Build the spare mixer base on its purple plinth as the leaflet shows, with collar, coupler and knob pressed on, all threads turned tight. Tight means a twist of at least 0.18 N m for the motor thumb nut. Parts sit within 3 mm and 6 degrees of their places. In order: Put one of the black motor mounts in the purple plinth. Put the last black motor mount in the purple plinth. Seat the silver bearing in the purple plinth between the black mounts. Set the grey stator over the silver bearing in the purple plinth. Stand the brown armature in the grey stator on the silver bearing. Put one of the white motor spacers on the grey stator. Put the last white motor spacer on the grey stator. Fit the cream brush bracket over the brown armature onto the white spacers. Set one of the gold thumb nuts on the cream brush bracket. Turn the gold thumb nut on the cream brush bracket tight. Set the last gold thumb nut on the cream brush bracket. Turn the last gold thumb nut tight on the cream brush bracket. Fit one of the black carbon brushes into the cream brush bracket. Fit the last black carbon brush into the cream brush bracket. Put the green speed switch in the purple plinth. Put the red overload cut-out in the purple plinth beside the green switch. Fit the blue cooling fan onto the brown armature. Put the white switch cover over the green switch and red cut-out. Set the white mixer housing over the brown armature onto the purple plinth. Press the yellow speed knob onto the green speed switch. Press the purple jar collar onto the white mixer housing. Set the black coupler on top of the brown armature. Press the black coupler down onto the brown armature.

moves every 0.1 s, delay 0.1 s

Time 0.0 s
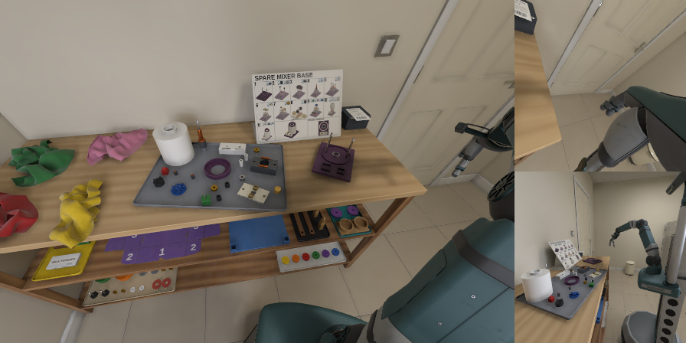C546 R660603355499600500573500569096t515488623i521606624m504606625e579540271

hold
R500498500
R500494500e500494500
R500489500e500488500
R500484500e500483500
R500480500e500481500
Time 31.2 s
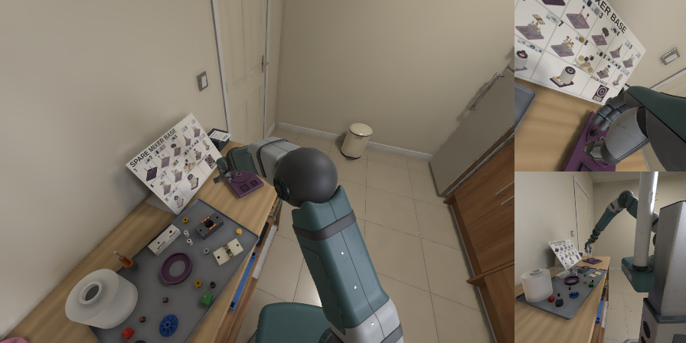C546 R469656388503600509445494583028t515525624i524569625m506568625e522557299

R497511446499494499500
R497511446499494499500
R496510446499493499500
R496509446499493499500
R497510446500492499500
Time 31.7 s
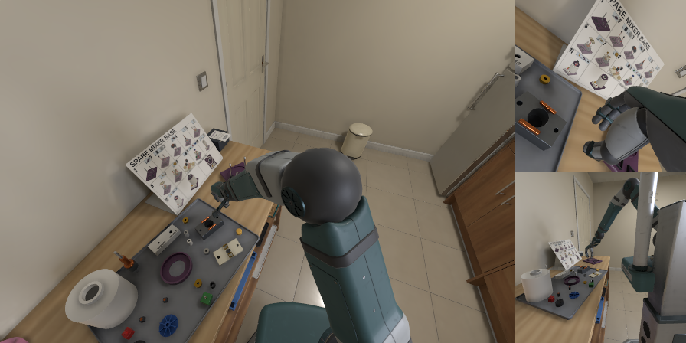C546 R468662359503599510435495576028t515525624i524569625m506568625e523547286

R497510446500492499500
R496510446499492499500
R496510446499491499500
R496510446500490499500
R496510445500490500500
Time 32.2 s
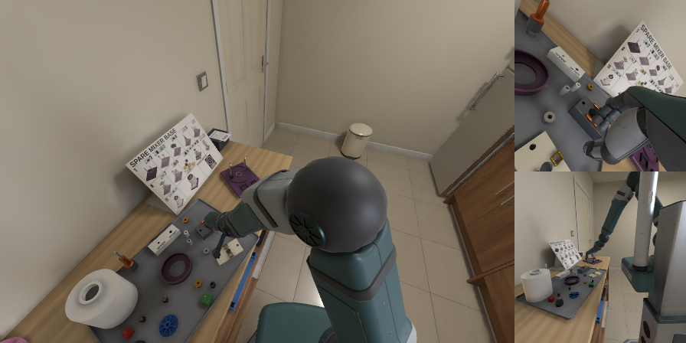C546 R467667330503599510424495564028t515525624i524569625m506568625e522542275

R496510445500489500500
R496510446500488499500
R496511450499489499500
R496511456499490500500
R497512468499492500500
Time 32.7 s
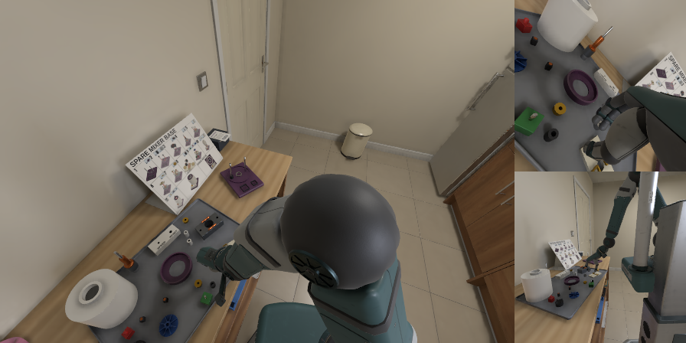C546 R465673303502599511412496547028t515525624i524569625m506568625e520540267

R498512479499495500500
R498508489
R499503496500499500500
hold
hold
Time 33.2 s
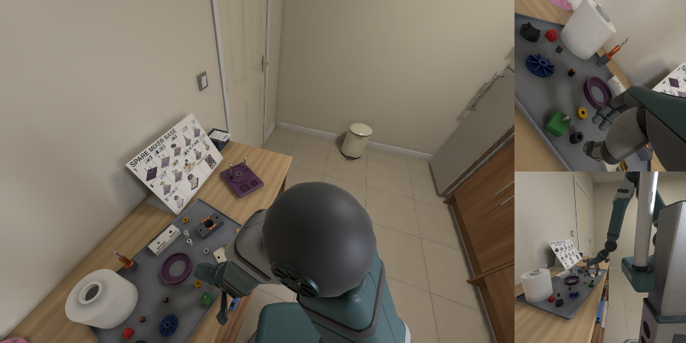C546 R465677295501599512409496541028t515525624i524569625m506568625e516541266

R498512499
R497523499
R497525500
R499520500500500500500
R500510499
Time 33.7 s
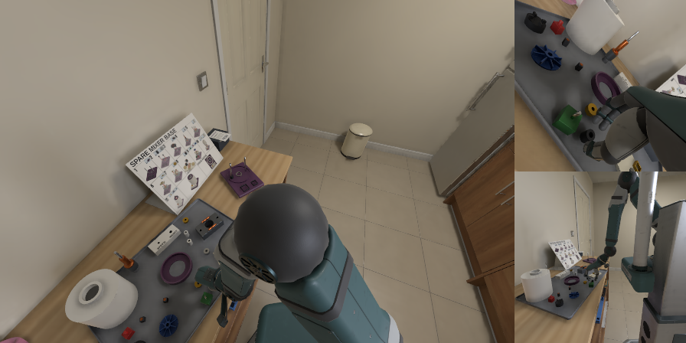C546 R464685295501599511409496541028t515525624i524569625m506568625e509547270

R500503499
hold
hold
Rt500505500i500496500m500495500
hold
Rt500505500i500495500m500495500
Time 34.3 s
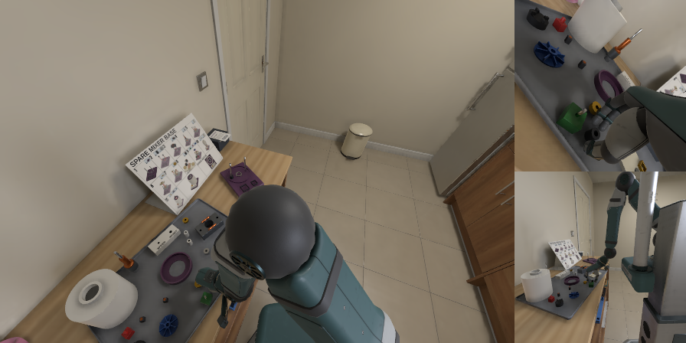C546 R464687295501599511409496541024t515528624i524567625m506566625e506549272

Rt500504500i500495500m500495500
Rt500503500i500495500m500495500
Rt500503500i500495500m500495500
Rt500504500i500495500m500495500
Rt500499500i500495500m501500500
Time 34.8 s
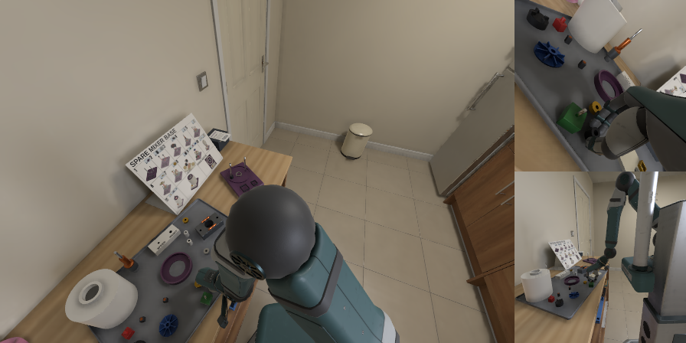C546 R464687295501599511409496541012t515532624i524560626m506559626e506549272

Rt500503499i500499499m500499499
Rt501507498i499498499m500497498
Rt501511497i499498499m499496498
Rt501507498m500497499
Rt501507498i499496499m500496499
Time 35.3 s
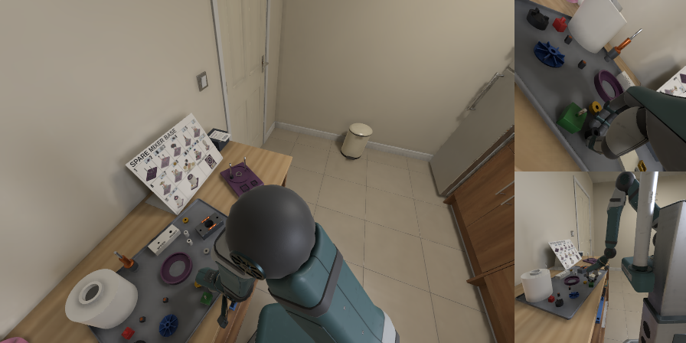C546 R464687295501599511409496541010t515534624i524559626m506558625e506549272

hold
hold
R502492510500503500500
R504485521500506500500t501508498
R506484534500509500500
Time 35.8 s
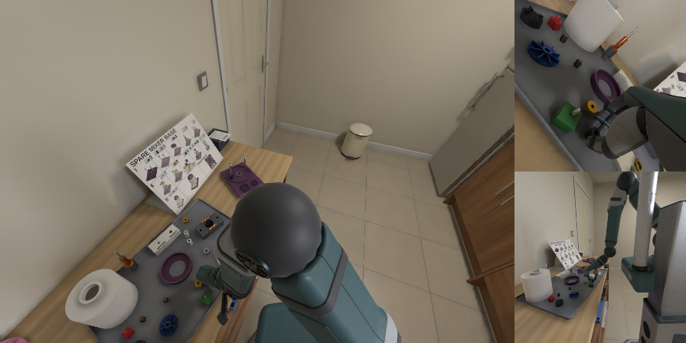C546 R464685298501599511410496544010t515534624i523559626m506558625e507548272

R507486544500511500500i500495498
R508487550500512500500t501509498m500495498
R510488551500511500500t501510497i499495498
R510488551501511500500
R510488551501510501500m499495498
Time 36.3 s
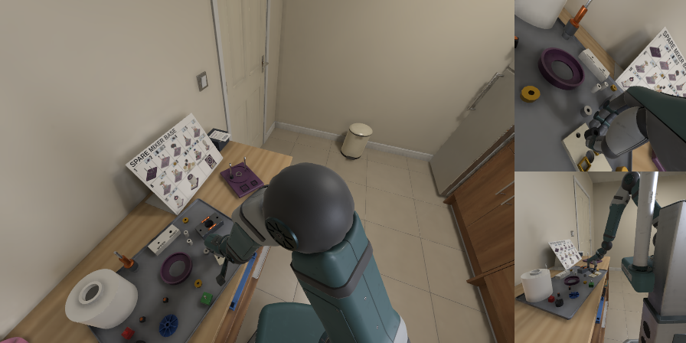C546 R468678321503599510421496561009t515534624i524558625m507558625e516545277

R510488551501510500500
R510488551500509500500
R510488550500509500500
R510488550501508501500
R510488550501508501500
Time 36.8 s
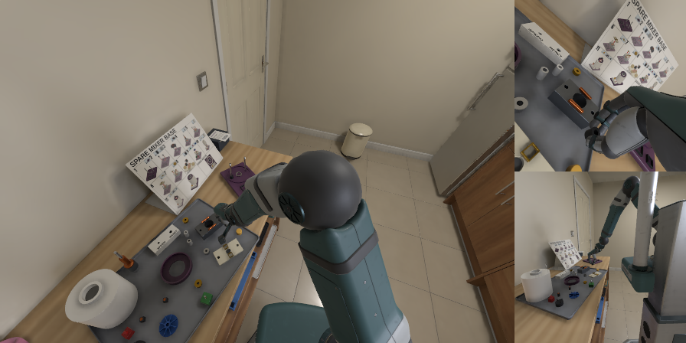C546 R472672346504600509432496573009t515534624i524559625m506558625e521547284

R510488551501508500500
R510488550501507500500
R510489549501506500500
R510488549501506500500
R510488550500506500500
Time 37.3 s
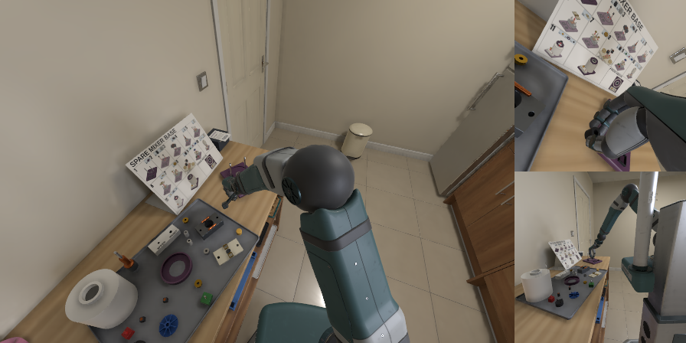C546 R477666373505599509442495581009t515534624i524559625m506558625e524551293

R510488550500506501500
R510488549501506501500
R510488549501505500500
R509488549501504500500
R509489549501504501500
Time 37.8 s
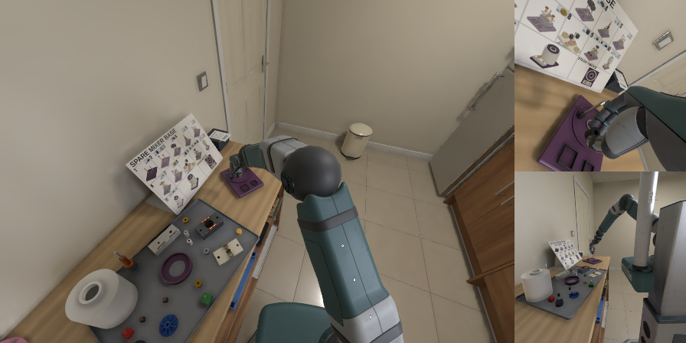C546 R482659400505600508451495587009t515534624i524559625m506558625e526560303

R509489548501505501500
R509489546501504501500
R508490541501503500500
R506492532501502500500
R504493524501502500500
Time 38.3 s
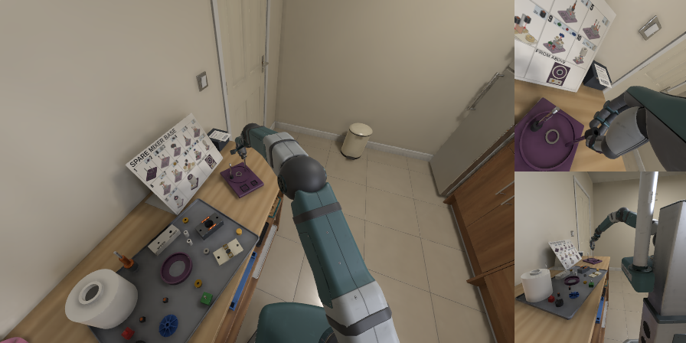C546 R486653424505600508458495591009t515534624i524559625m506558625e526576315

R503496513
R501499504
R500499500
hold
R500500500
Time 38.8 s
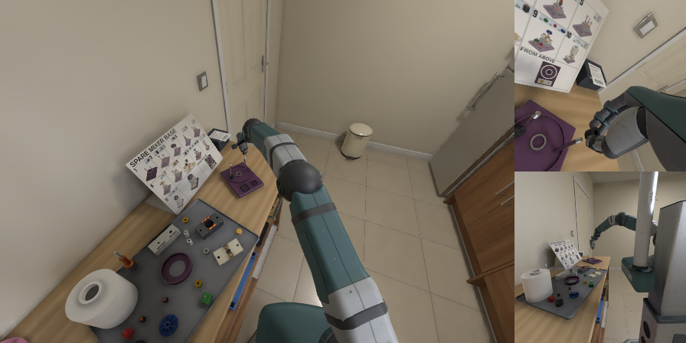C546 R487652431505599508460494591009t515534624i524559625m506558625e526583319

R500502500
R500504500
R500506500
R500506500
R500505500
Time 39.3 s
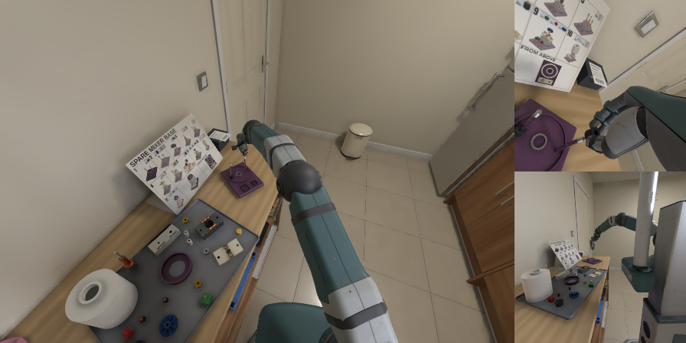C546 R487654431505599509460494591009t515534624i524559625m506558625e526584319

R500505500
R500505500
R501505500
R501505499t500509497
R500505500
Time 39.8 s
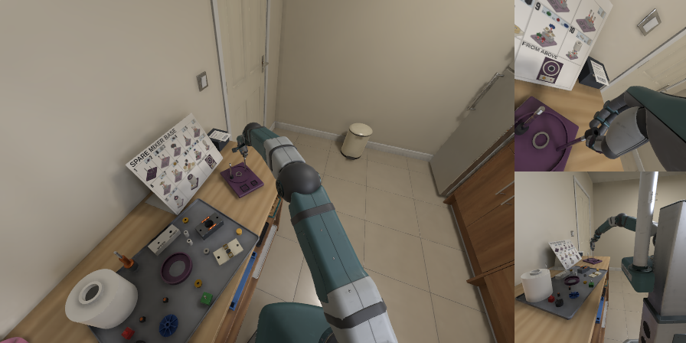C546 R488656431505599509460494591009t515534624i524559625m506558625e526585320

R499504500
R500504500
hold
R500501500
R500500500
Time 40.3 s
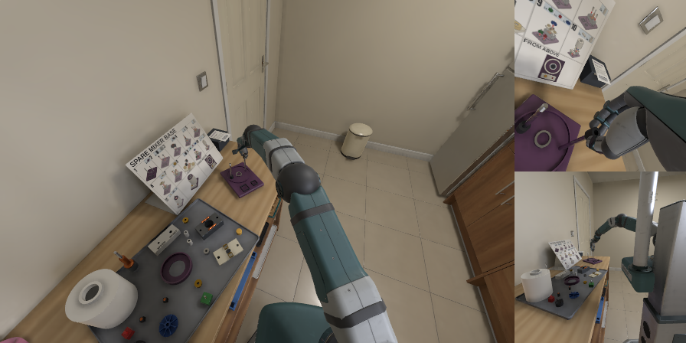C546 R487659431505599509460494591009t515534624i524558625m506558625e526586320

hold
R500501500
R500508500
R500517500
R500522500
R500524500
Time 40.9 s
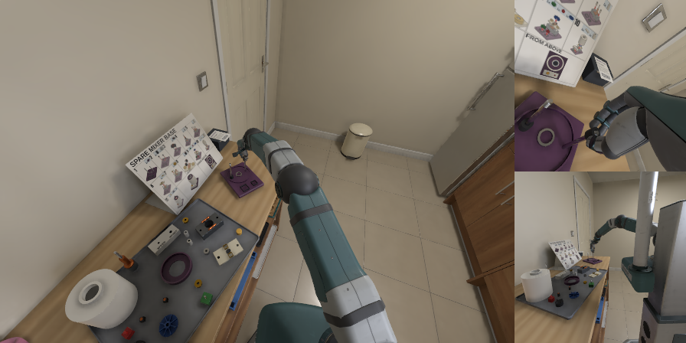C546 R487664431505599509460494591009t515534624i524558625m506558625e526587321

R500524500
R500524500
R500524500
R500523500
R500519500
